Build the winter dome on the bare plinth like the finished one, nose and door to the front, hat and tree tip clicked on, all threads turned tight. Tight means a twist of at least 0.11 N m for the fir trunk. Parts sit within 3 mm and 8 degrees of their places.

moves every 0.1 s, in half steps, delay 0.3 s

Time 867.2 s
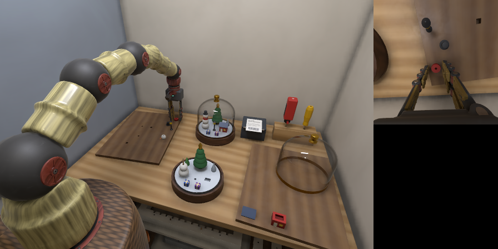C533 R480657516500600500406500534031e452546423

hold
hold
R501488493500500500490
R501468488500500500490
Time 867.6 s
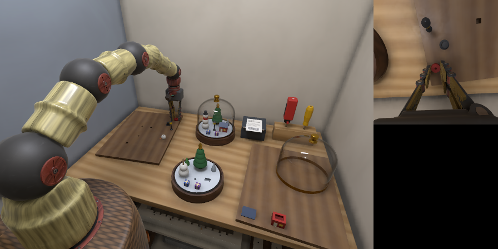C533 R480657516500600500406500535025e452545423

R503438477500500500490
R504420456
R508420430
R510434410
R510448401
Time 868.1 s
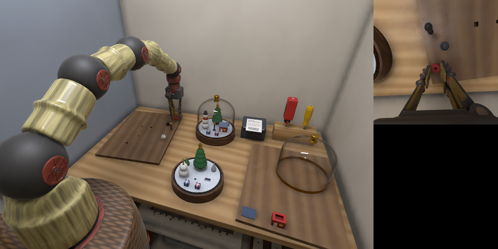C533 R480651514500600500406500535025e452539421

R510460397
R513468393
R512474391
R511474389
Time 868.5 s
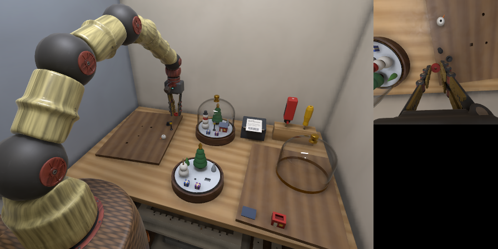C533 R482637494500600501406500535025e452512406

R509474390
R509474390
R512476391
R512476391
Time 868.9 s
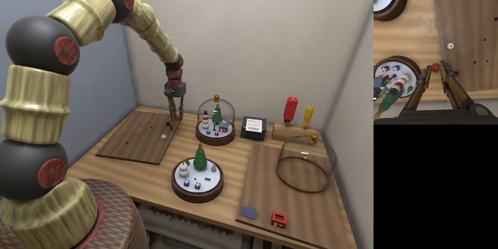C533 R484632474500600501406500535025e452500395

R512476391
R512476391
R510474392
R510474392
